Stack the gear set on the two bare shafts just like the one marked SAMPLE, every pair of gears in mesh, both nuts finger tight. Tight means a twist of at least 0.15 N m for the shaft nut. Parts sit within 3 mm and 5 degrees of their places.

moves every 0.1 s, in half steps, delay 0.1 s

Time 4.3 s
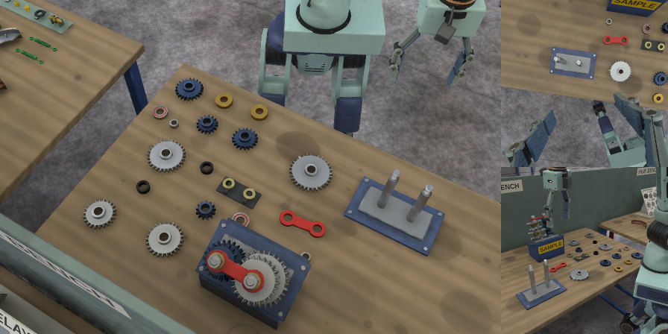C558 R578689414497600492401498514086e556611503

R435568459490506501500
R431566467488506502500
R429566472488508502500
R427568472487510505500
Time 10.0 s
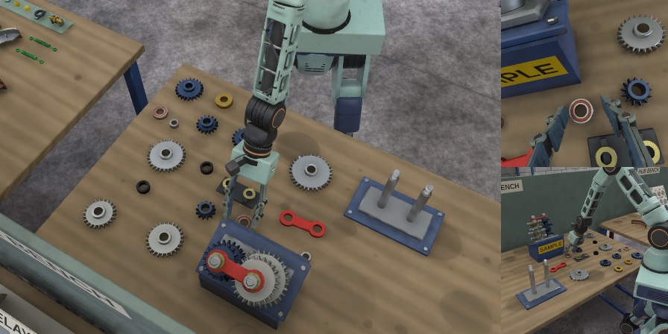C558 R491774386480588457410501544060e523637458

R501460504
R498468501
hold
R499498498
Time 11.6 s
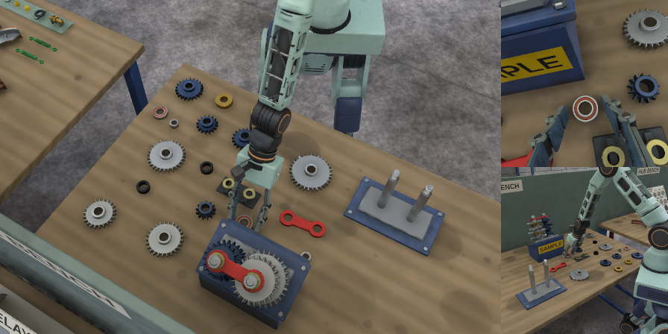C558 R494777385479588458410500544060e526639455

hold
hold
hold
hold
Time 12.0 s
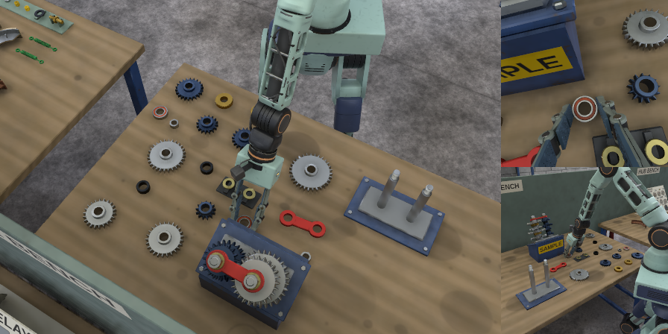C558 R494777385479588458410500544043e526639455

hold
hold
hold
R513476502
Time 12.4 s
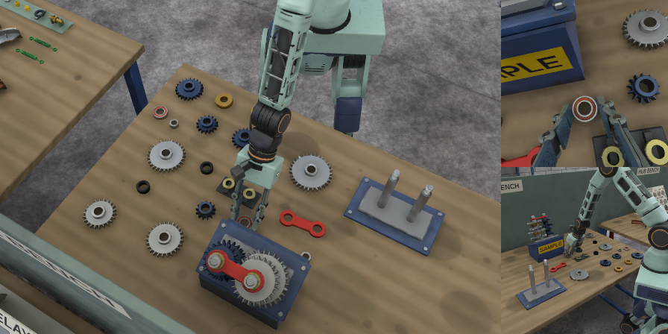C558 R494777385479588458410500544042e526639455

R529450505
R553434507500502500500
R575436510500504500500
R586438510
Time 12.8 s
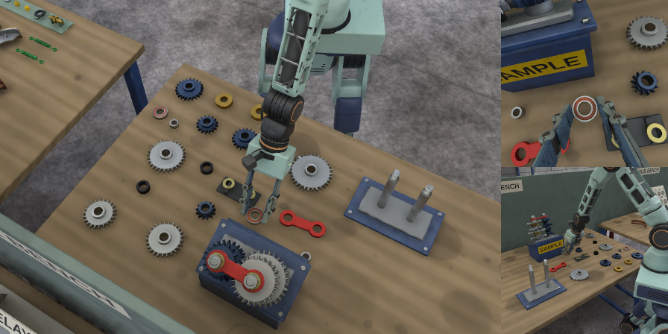C558 R504765386479588458411500545042e540630461

R591438511500504500500
R589440512
R587442512503504501500
R589442512
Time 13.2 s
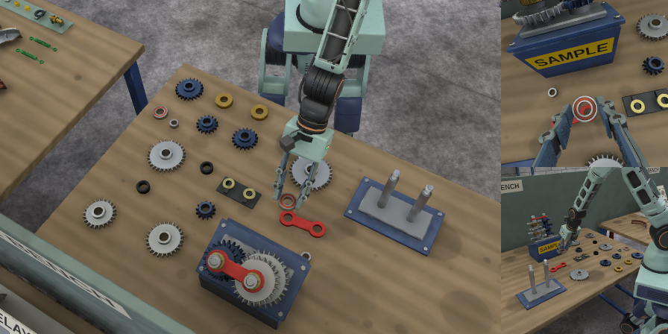C558 R522753389478588458412501547042e557625469

R586442510500502500500
R586442510500504500500
R587442512
R589442512501502502500
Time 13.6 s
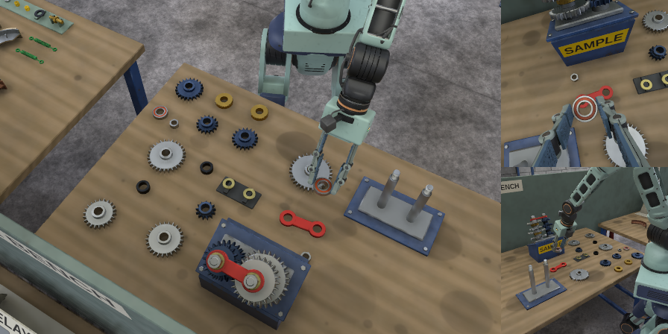C558 R541740391478588459413501549042e576622483

R588442510501504502500
R588444510e551506556
R588448510500502500500e545510550
R588464510500502500500e540512541
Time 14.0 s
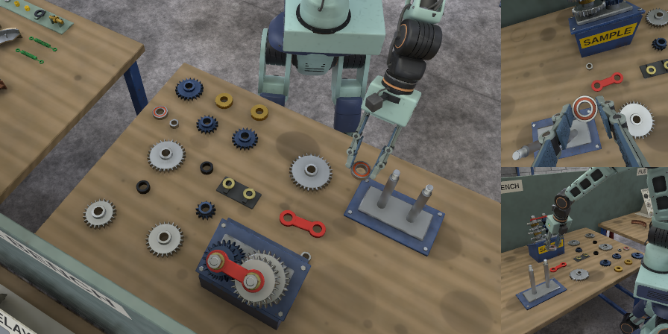C558 R563726394476588459414500551042e589622499

R584482509
R570498507
R555506506
R531506504
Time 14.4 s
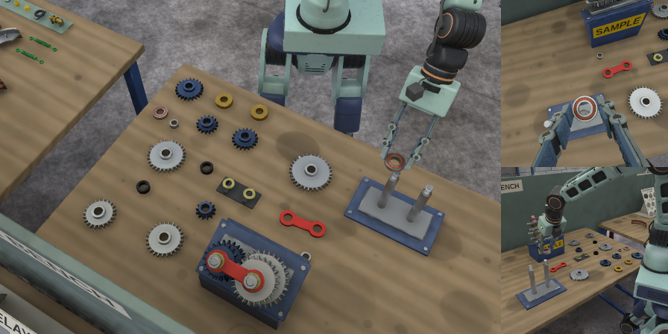C558 R578724396475588460414500552042e596625504

hold
hold
hold
R499512498
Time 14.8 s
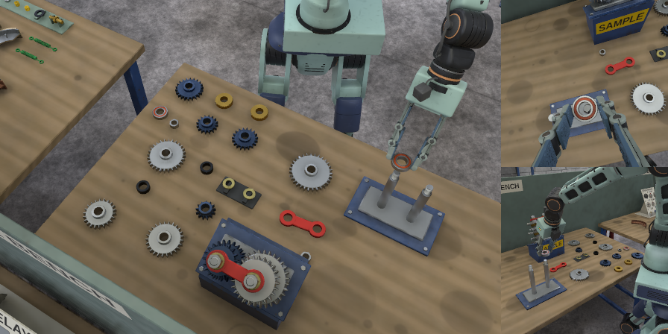C558 R580724396476588460414500551042e597625504

R499524496
R498532494
R499530496
R499530498
